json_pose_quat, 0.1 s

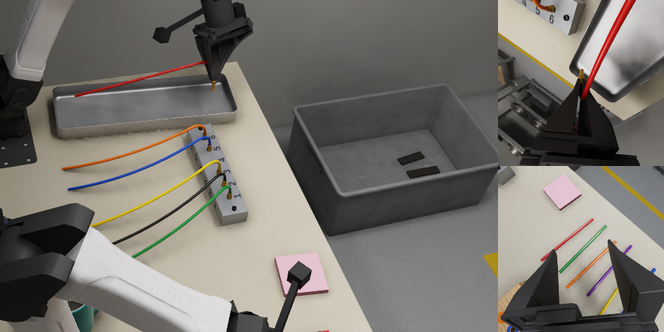R 372 -311 131, 52 43 -74, 77 -61 19, 75. L 444 272 93, 20 -40 -89, -17 88 -43, 5. Camera 38 -764 1033, 31 61 -73, 94 -33 12
{"right": {"position": [0.372, -0.311, 0.131], "rotation": [0.073, -0.825, -0.434, -0.356], "gripper": 0.075}, "left": {"position": [0.444, 0.272, 0.093], "rotation": [0.078, -0.107, 0.967, -0.216], "gripper": 0.005}}

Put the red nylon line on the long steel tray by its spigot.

{"left": {"position": [0.444, 0.277, 0.078], "rotation": [0.072, -0.094, 0.966, -0.229], "gripper": 0.000}}
